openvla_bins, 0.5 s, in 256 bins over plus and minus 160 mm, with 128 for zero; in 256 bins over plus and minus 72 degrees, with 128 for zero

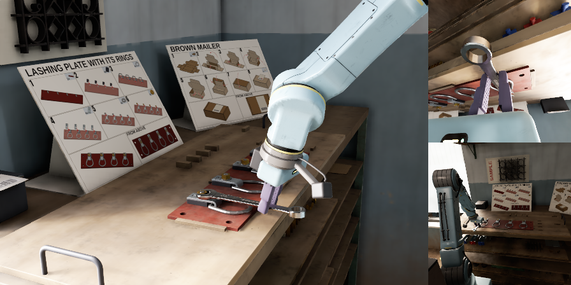R 89 107 818, -21 88 42, -59 23 -78, 16. Base. Camera 1187, -2 -96 -26

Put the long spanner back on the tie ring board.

136 126 133 128 120 126 0 128 128 128
